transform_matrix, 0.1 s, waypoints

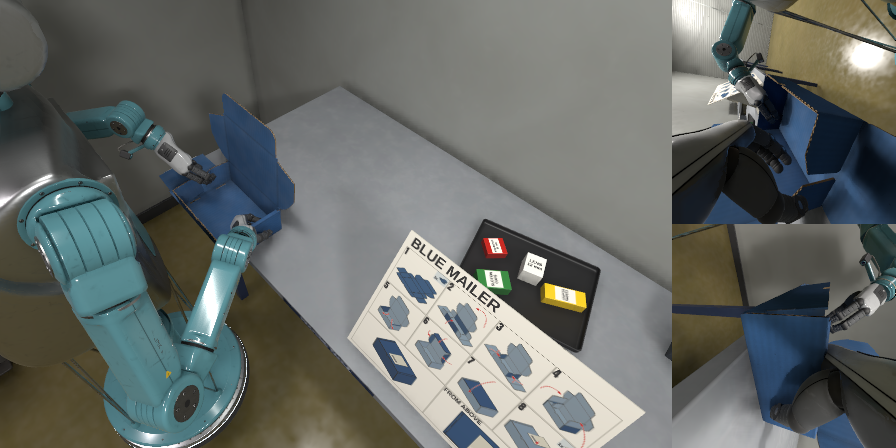R 386 -109 810, 73 -1 -68, 2 100 1, 6, tips 12 38 124, 21 59 124, 5 58 124. L 362 127 860, 59 -1 -81, 2 100 0, 42, tips 15 -18 124, 21 -74 125, 4 -74 125. Base. Camera 98 -679 1622, 42 45 -79, 74 -68 1
right matrix: -0.685 0.021 0.729 0.386 0.020 1.000 -0.010 -0.109 -0.729 0.007 -0.685 0.810; gripper: 0.006; thumb: 0.012 0.038 0.124; index: 0.021 0.059 0.124; middle: 0.005 0.058 0.124
left matrix: -0.807 0.019 0.590 0.362 0.014 1.000 -0.013 0.127 -0.590 -0.002 -0.807 0.860; gripper: 0.042; thumb: 0.015 -0.018 0.124; index: 0.021 -0.074 0.125; middle: 0.004 -0.074 0.125
base: 0.000 0.000 0.000

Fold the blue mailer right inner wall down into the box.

right matrix: -0.681 0.016 0.732 0.386 0.014 1.000 -0.010 -0.110 -0.732 0.003 -0.681 0.792; gripper: 0.000; thumb: 0.016 0.048 0.120; index: 0.021 0.058 0.124; middle: 0.005 0.056 0.124
left matrix: -0.883 -0.001 0.469 0.352 -0.008 1.000 -0.013 0.147 -0.468 -0.015 -0.883 0.882; gripper: 0.050; thumb: 0.015 -0.012 0.124; index: 0.021 -0.081 0.125; middle: 0.004 -0.081 0.125
